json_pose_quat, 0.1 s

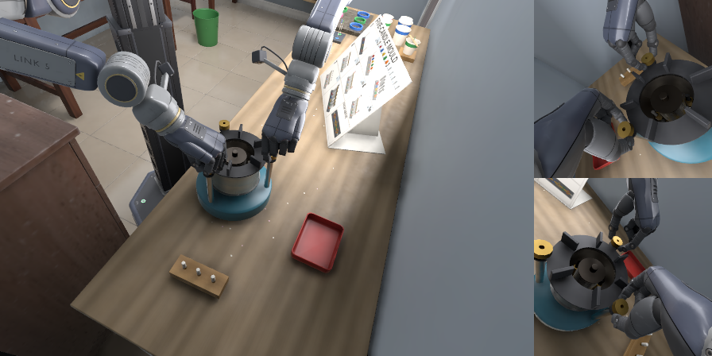R 460 -61 169, 0 0 -100, 61 80 0, 10, tips 15 30 124, 17 65 126, 6 45 63, -10 42 56, -22 42 51. L 489 86 170, 0 1 -100, -54 84 0, 11, tips 14 -29 124, 16 -65 125, 7 -45 63, -10 -43 56, -22 -42 51. Base. Camera 847 -221 649, -48 41 -77, 55 83 10
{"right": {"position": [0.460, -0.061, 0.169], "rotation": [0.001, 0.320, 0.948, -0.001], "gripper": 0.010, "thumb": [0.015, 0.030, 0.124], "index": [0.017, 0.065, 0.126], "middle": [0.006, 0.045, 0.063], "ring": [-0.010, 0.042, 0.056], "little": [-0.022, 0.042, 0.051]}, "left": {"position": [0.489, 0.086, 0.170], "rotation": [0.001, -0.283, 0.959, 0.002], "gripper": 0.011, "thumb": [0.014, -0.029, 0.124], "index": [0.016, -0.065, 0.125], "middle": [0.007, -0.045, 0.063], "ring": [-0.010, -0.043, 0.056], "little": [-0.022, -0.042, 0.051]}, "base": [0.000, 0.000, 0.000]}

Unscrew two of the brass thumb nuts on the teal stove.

{"right": {"rotation": [0.001, 0.195, 0.981, -0.001], "gripper": 0.000, "thumb": [0.017, 0.049, 0.118], "index": [0.019, 0.043, 0.118], "ring": [-0.011, 0.042, 0.056], "little": [-0.021, 0.041, 0.051]}, "left": {"position": [0.490, 0.085, 0.170], "rotation": [0.001, -0.403, 0.915, 0.002], "gripper": 0.000, "thumb": [0.018, -0.049, 0.118], "index": [0.018, -0.046, 0.119], "little": [-0.021, -0.042, 0.051]}}
